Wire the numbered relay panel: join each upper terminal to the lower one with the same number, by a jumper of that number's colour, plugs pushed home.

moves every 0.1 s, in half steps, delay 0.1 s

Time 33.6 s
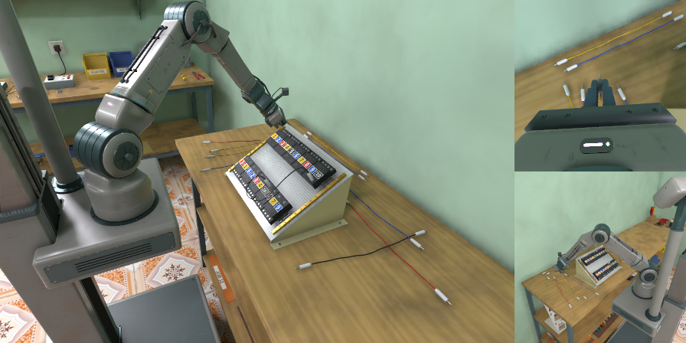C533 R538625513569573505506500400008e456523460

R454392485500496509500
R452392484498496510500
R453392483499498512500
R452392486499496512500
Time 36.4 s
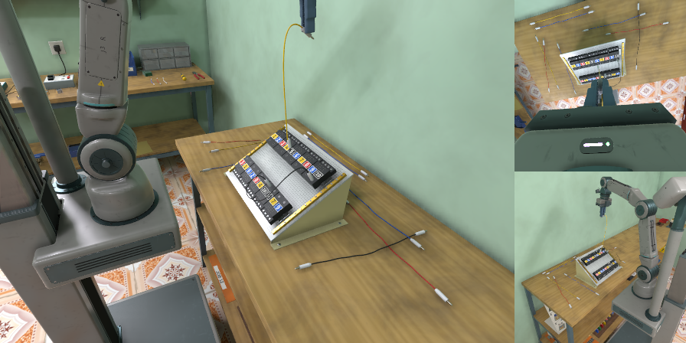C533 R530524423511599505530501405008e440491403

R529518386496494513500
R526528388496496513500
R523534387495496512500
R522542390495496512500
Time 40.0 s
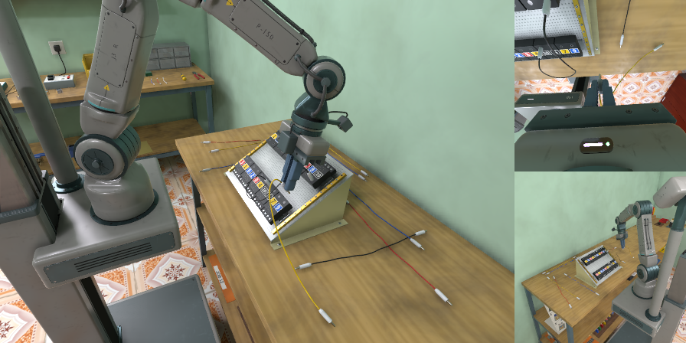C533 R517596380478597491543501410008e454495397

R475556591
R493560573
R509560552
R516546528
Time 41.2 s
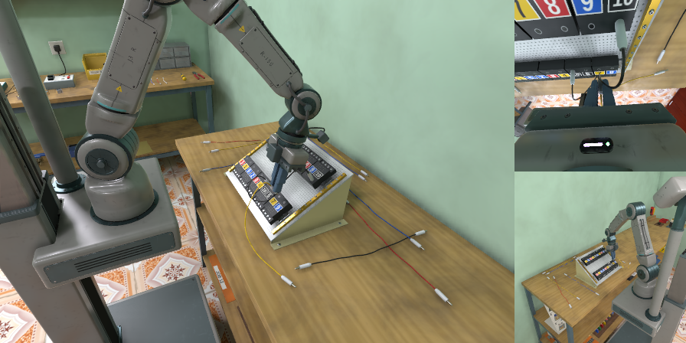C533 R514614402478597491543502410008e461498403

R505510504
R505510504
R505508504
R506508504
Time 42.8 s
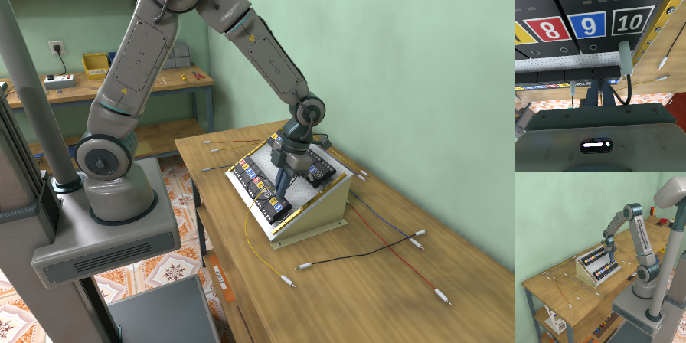C533 R516619403477597490543501409008e467502405

R500498500
hold
hold
R500498500500500500510
hold
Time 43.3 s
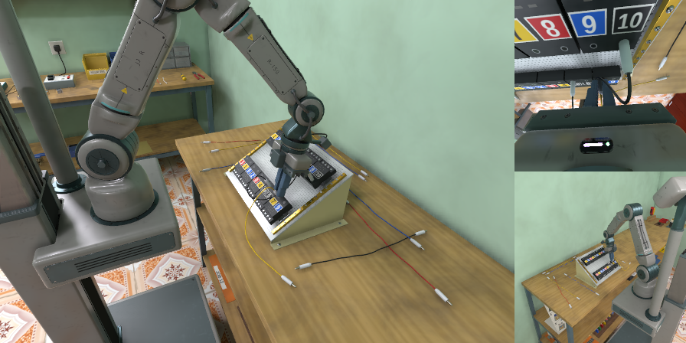C533 R516619403478597490543501410008e466501405

hold
hold
R503494501
R504482503
R509460504
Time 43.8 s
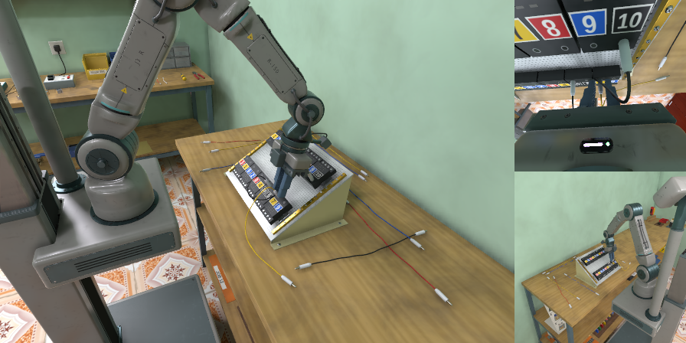C533 R517618403478597490543501410018e465501405

R514432506
R518410504501504497500
R520396499502512495500
R516402478503524489506
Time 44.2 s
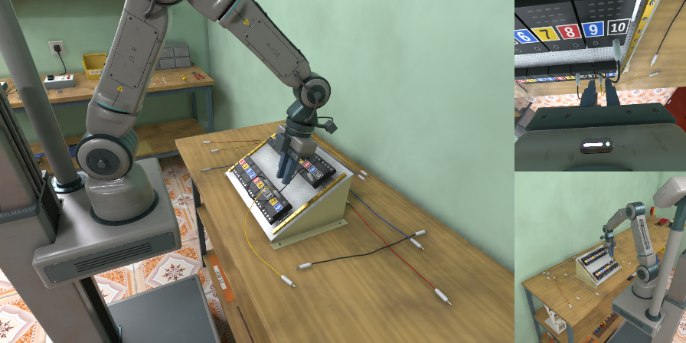C533 R519606404479597491542501409018e460498404

R508418449505538484500
R500446421505552479500
R496474399503562476500
R495504394500566473500
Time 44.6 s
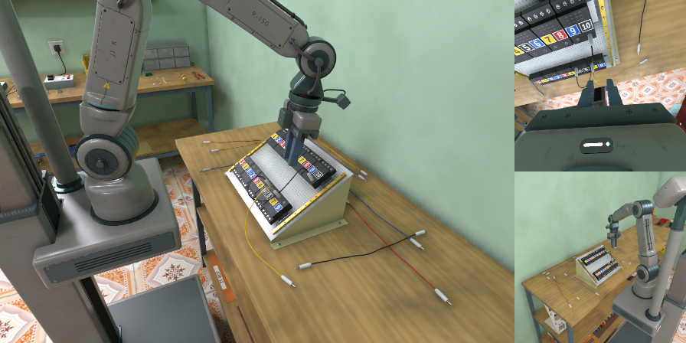C533 R521590396488599498519500402024e449493400

R496528396497568472500
R496550405494570471500
R499568415490570471500
R498584427486570473500
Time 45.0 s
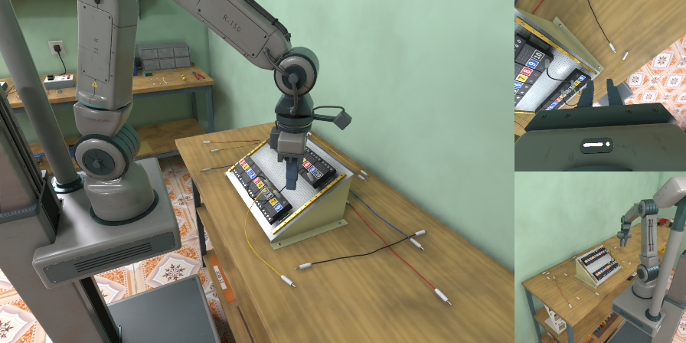C533 R521594375506600498472500404024e443491396

R499596436483568475500
R498602443482564478500
R497604450482556482500
R496598457485546488500
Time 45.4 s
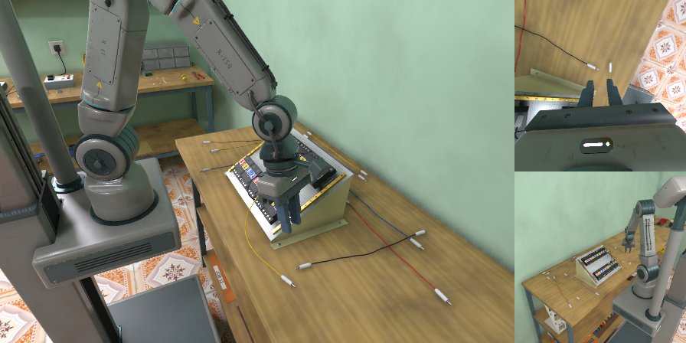C533 R520612361519596482431500428024e451494397

R497588463487534491500
R498568474491520496500
R498544483495510498500
R498524492
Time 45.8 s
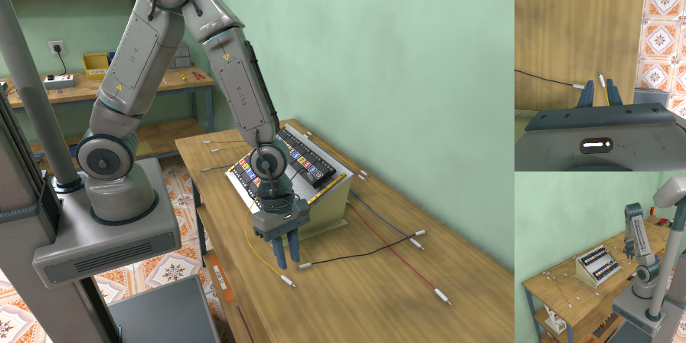C533 R520629354519593469415500447024e468502403

hold
hold
hold
R500516500
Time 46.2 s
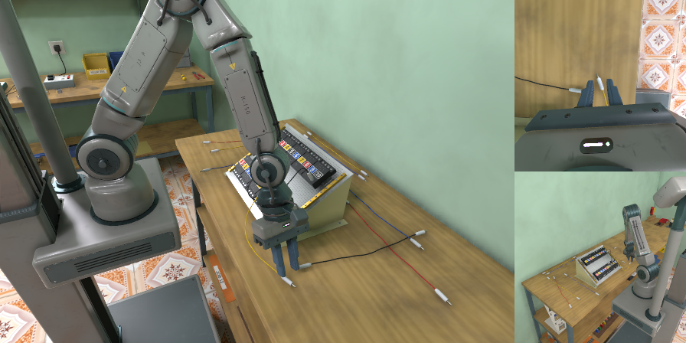C533 R520632352519593468414500449024e471504403

R501534502503500501500
R501542502
R500534500
R498522501
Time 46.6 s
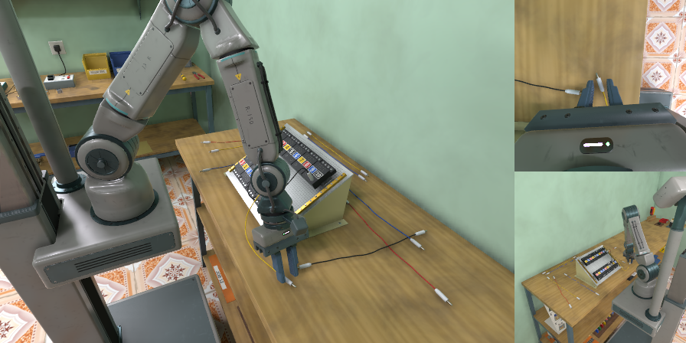C533 R520639353519593469414500449024e475507402

R498514501
R500506500
hold
R500502500500500500476
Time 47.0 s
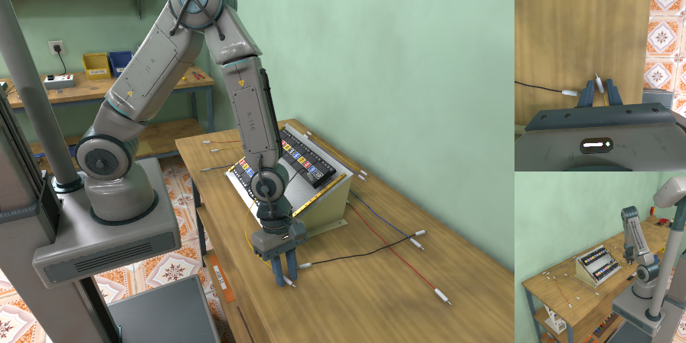C533 R519641353519593469414500449024e478509401

hold
hold
R502502499
hold
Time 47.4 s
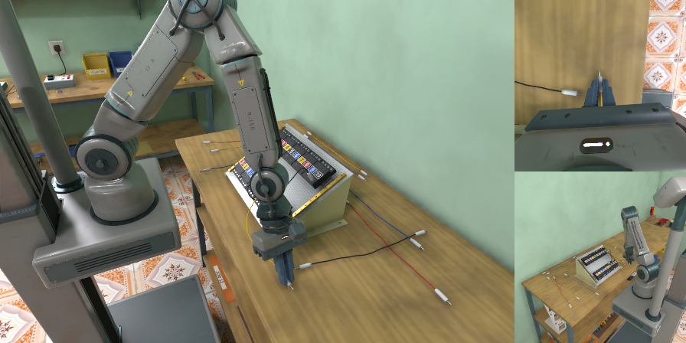C533 R519641353519593469414500449008e478509401

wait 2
R502490499
R501472502503496501500
R499440512506488504500
R497416524513478509500
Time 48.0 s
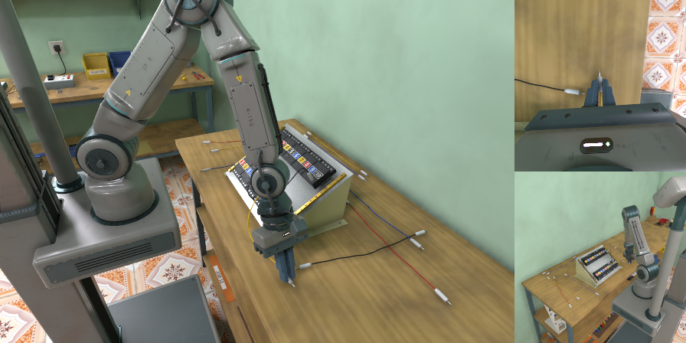C533 R520637353519593470415500447008e476508401

R496400545519466515500
R494396559523456519500
R492398572526448525500
R490400577526442529500
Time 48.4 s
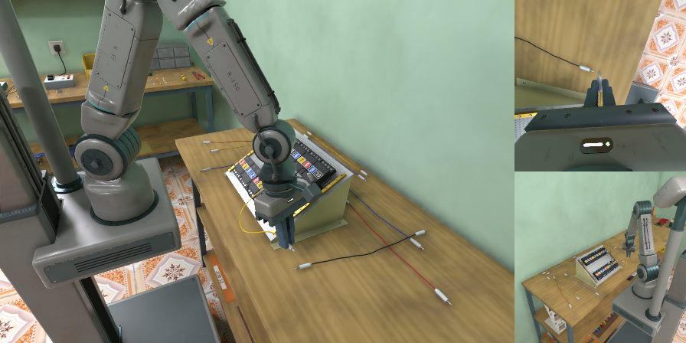C533 R518618362514598486431500428008e457496394

R488406578524440535500
R489412580522440538500
R491424583516440541500
R495434590512438541500
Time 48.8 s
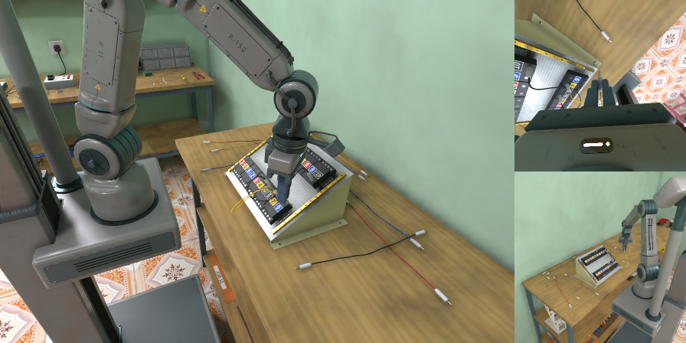C533 R516599378492600503465500406008e448493392

R497448600508438543500
R500460606506440542500
R505478610501442542500
R510490612496444540500
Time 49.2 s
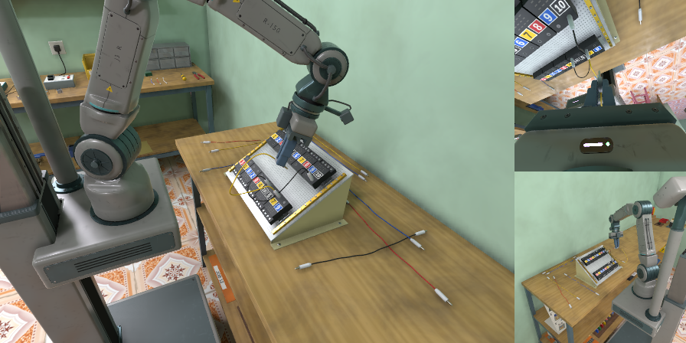C533 R515589397464593498507500400008e455495396

R519510607493450535500
R529530593492458529500
R535550568494472519500
R538558543497484511500
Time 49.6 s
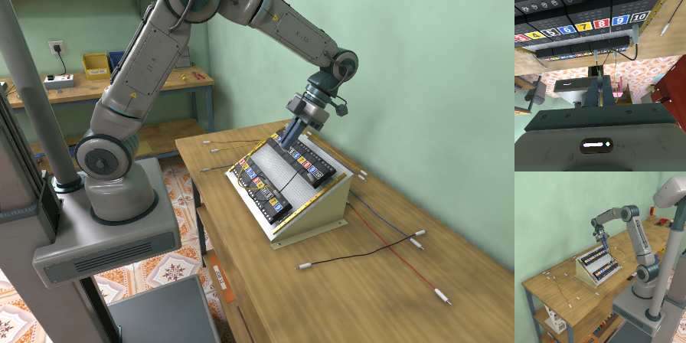C533 R520592418447582478539501408008e472505406

R529548521
R518530509500498500500
R508514503
hold
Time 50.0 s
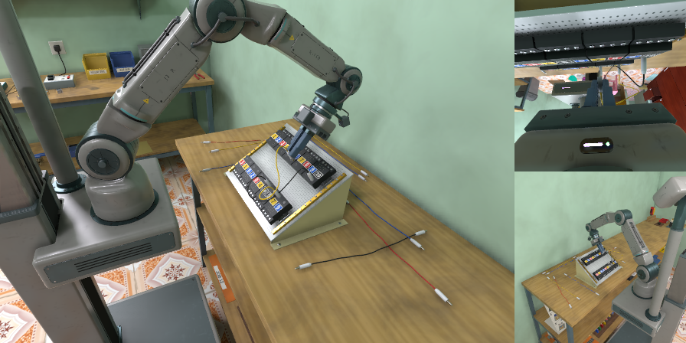C533 R525600422446580475543501410008e482514411

hold
hold
hold
hold
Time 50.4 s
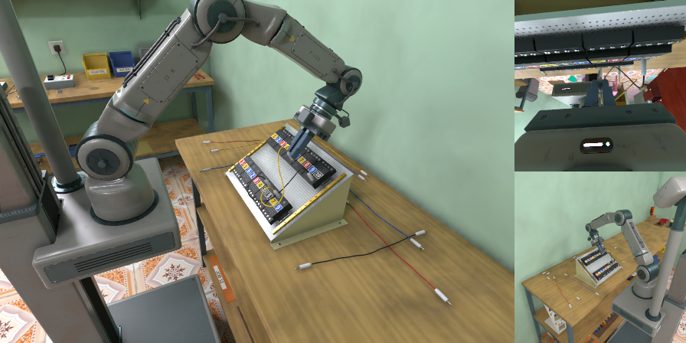C533 R525601422446581475543501410008e482514411

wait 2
R504506503
R509514504498500501500
R509514504
R506510504
R505508502
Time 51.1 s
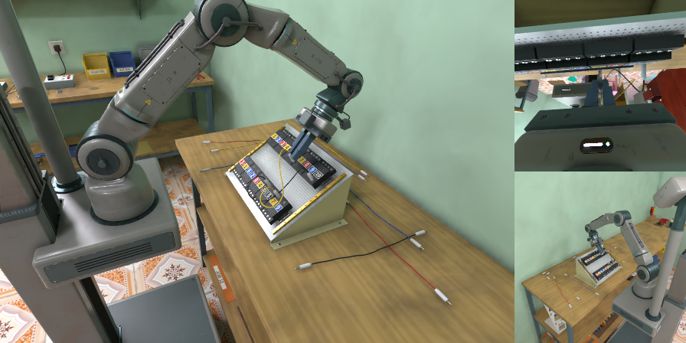C533 R526603423446580475543500410008e484516412

R506512504
R511516503
R512518505
R513522507
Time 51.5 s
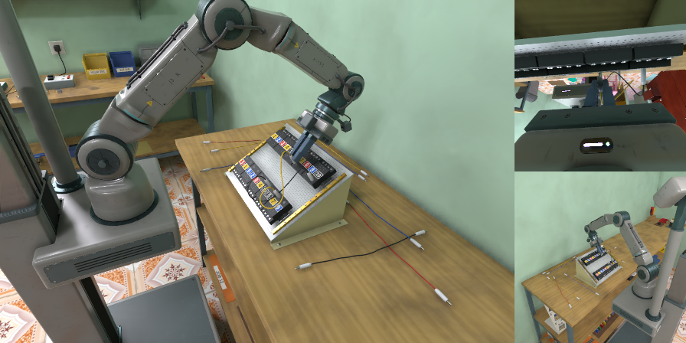C533 R527605423445580474543500410008e485517412

R514524506
hold
hold
R504506503
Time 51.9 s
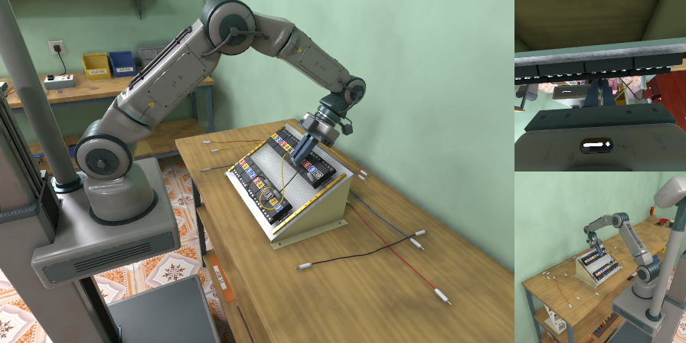C533 R528606423444579474543500410008e487520413

R500498500
hold
R500496500
hold
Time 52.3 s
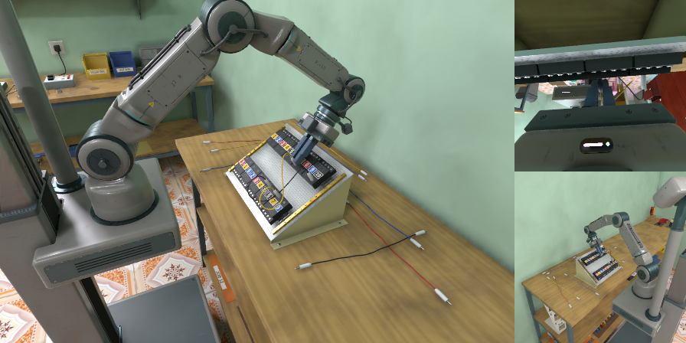C533 R528606423445580474543500410008e486519413

hold
R500496500500500500510
hold
hold
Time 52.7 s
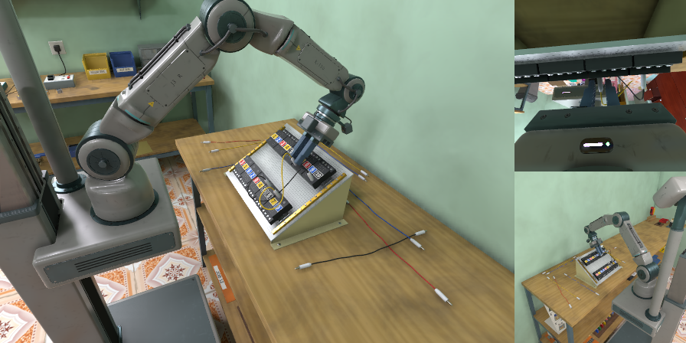C533 R528606423446580474543500410018e486518413

hold
R504496503
R509486504
R522468509502502499500
R539446511503504496500
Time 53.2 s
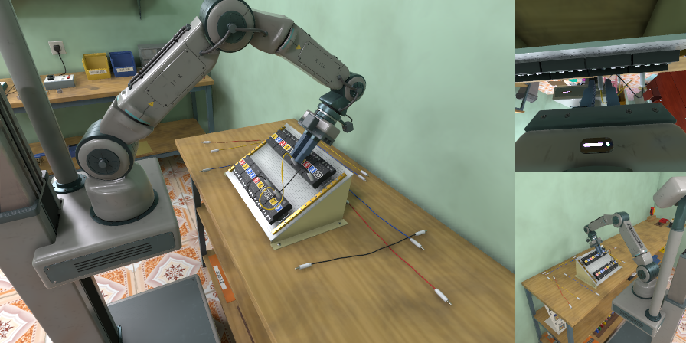C533 R529604424446580474543500410018e486518413

R560434503504512491504
R572432488505524484500
R584446466507536474500
R592464451510544466500
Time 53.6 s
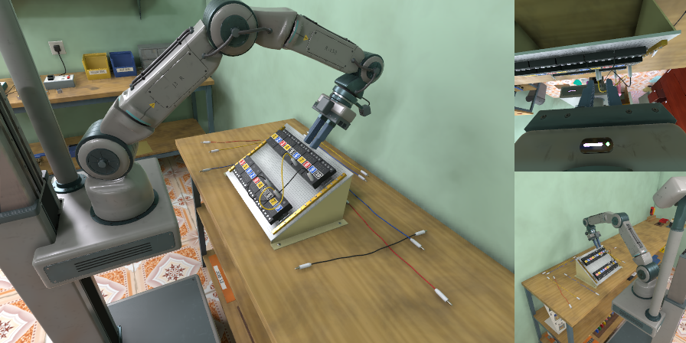C533 R540593425449584481535500406022e488520412

R599484443507550461500
R603498438504554455500
R604508440498556452500
R601516439495558451500
